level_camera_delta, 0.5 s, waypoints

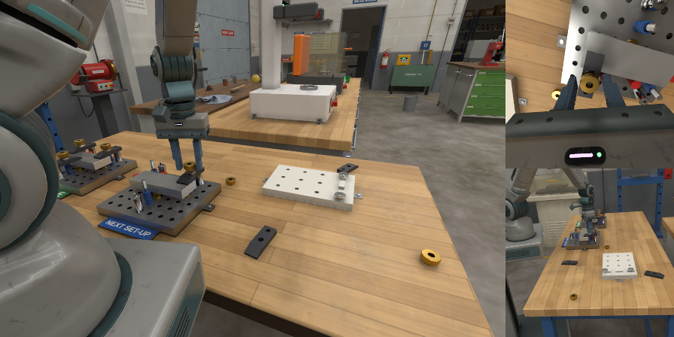R -161 246 537, 0 100 0, -100 0 5, 38. Base. Camera 342, -1 44 90, 100 3 0

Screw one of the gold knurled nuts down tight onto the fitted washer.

R500500500500476500462 B500500500
